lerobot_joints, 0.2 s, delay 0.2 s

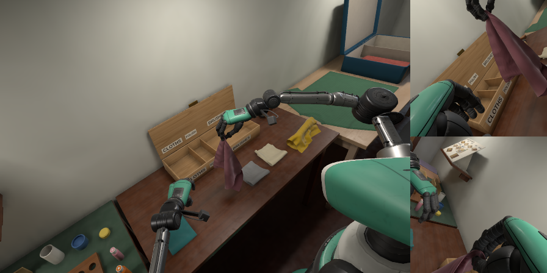R joints 121 50 -99 97 118 -35 -14, 575 -51 1149, 25 35 -90, 51 75 43, 0, tips 14 46 122, 22 55 125, 4 54 124, -12 51 122, -28 53 109. L joints 110 73 -102 113 102 -28 -10, 542 168 1027, 28 -29 -92, -65 65 -40, 32, tips 15 -23 124, 21 -70 125, 4 -70 125, -12 -71 122, -28 -73 109. Torso joints 236. Base. Camera 97 329 1692, 65 -40 -65, -62 -77 -15
{"right_j1.pos": 121.1, "right_j2.pos": 49.6, "right_j3.pos": -99.2, "right_j4.pos": 97.2, "right_j5.pos": 118.0, "right_j6.pos": -35.4, "right_j7.pos": -14.0, "right_grip.pos": 0, "right_thumb_x.pos": 14.0, "right_thumb_y.pos": 46.2, "right_thumb_z.pos": 121.5, "right_index_x.pos": 21.8, "right_index_y.pos": 54.7, "right_index_z.pos": 124.9, "right_middle_x.pos": 4.3, "right_middle_y.pos": 54.3, "right_middle_z.pos": 124.1, "right_ring_x.pos": -12.2, "right_ring_y.pos": 51.2, "right_ring_z.pos": 121.8, "right_little_x.pos": -27.7, "right_little_y.pos": 52.9, "right_little_z.pos": 109.5, "left_j1.pos": 110.5, "left_j2.pos": 72.7, "left_j3.pos": -102.5, "left_j4.pos": 113.4, "left_j5.pos": 102.4, "left_j6.pos": -28.2, "left_j7.pos": -9.9, "left_grip.pos": 34, "left_thumb_x.pos": 15.0, "left_thumb_y.pos": -22.9, "left_thumb_z.pos": 124.3, "left_index_x.pos": 21.2, "left_index_y.pos": -70.4, "left_index_z.pos": 125.3, "left_middle_x.pos": 3.6, "left_middle_y.pos": -70.4, "left_middle_z.pos": 125.4, "left_ring_x.pos": -12.4, "left_ring_y.pos": -71.1, "left_ring_z.pos": 121.7, "left_little_x.pos": -27.8, "left_little_y.pos": -73.0, "left_little_z.pos": 109.4, "t1.pos": 236.4, "forward.pos": 0.0, "left.pos": 0.0, "turn_left.pos": 0.0}

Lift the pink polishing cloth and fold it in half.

{"right_j1.pos": 121.1, "right_j2.pos": 49.6, "right_j3.pos": -99.2, "right_j4.pos": 97.2, "right_j5.pos": 118.0, "right_j6.pos": -35.4, "right_j7.pos": -14.0, "right_grip.pos": 0, "right_thumb_x.pos": 17.2, "right_thumb_y.pos": 58.5, "right_thumb_z.pos": 116.0, "right_index_x.pos": 20.6, "right_index_y.pos": 45.3, "right_index_z.pos": 120.8, "right_middle_x.pos": 4.6, "right_middle_y.pos": 51.5, "right_middle_z.pos": 122.8, "right_ring_x.pos": -12.2, "right_ring_y.pos": 51.2, "right_ring_z.pos": 121.8, "right_little_x.pos": -27.7, "right_little_y.pos": 52.8, "right_little_z.pos": 109.5, "left_j1.pos": 110.5, "left_j2.pos": 72.7, "left_j3.pos": -102.5, "left_j4.pos": 113.4, "left_j5.pos": 102.4, "left_j6.pos": -28.2, "left_j7.pos": -9.8, "left_grip.pos": 34, "left_thumb_x.pos": 15.2, "left_thumb_y.pos": -23.1, "left_thumb_z.pos": 124.3, "left_index_x.pos": 21.1, "left_index_y.pos": -70.4, "left_index_z.pos": 125.3, "left_middle_x.pos": 3.6, "left_middle_y.pos": -70.5, "left_middle_z.pos": 125.3, "left_ring_x.pos": -12.4, "left_ring_y.pos": -71.2, "left_ring_z.pos": 121.6, "left_little_x.pos": -27.7, "left_little_y.pos": -73.2, "left_little_z.pos": 109.4, "t1.pos": 236.4, "forward.pos": 0.0, "left.pos": 0.1, "turn_left.pos": 0.0}
